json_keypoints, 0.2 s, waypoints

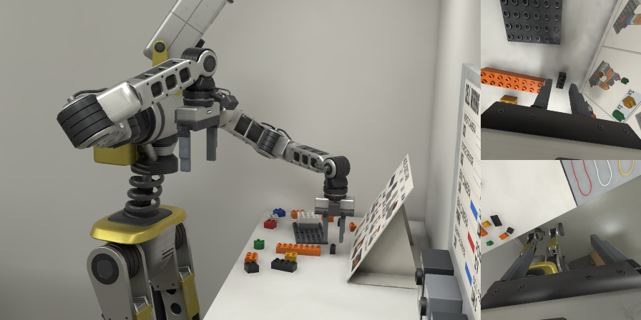R 270 -240 370, 0 0 -100, 0 -100 0, 110. L 416 324 46, 0 0 -100, 97 24 0, 33. Base. Camera 934 -1533 687, -39 89 -21, 91 40 1
{"right": {"points": [269.8, -240.0, 490.0, 269.8, -175.0, 370.0, 269.8, -305.0, 370.0]}, "left": {"points": [416.4, 323.5, 166.4, 442.0, 330.2, 46.4, 390.2, 317.7, 46.5]}, "base": [0.0, 0.0, 0.000]}

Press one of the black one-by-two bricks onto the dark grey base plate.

{"right": {"points": [269.9, -239.8, 489.6, 269.9, -174.8, 369.6, 269.9, -304.8, 369.6]}, "left": {"points": [416.3, 323.8, 142.3, 441.8, 330.5, 22.2, 390.0, 318.0, 22.4]}, "base": [-0.6, -0.1, 0.000]}
